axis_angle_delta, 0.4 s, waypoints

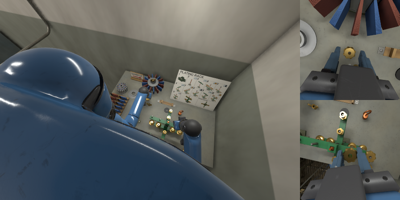R 341 -10 1085, 28 21 -94, 61 -79 1, 36. L 483 337 894, 34 9 -94, 27 -96 0, 50. Base. Camera 84 37 1752, 39 27 -88, 56 -83 0

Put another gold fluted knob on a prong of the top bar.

right position: -0.1 -0.1 -0.3; rotation: -0.60 0.80 -0.06 0.2; gripper: 2.4
left position: -0.1 -0.1 -0.5; rotation: 0.03 -0.01 1.00 0.2
base: 0.0 0.0 0.0
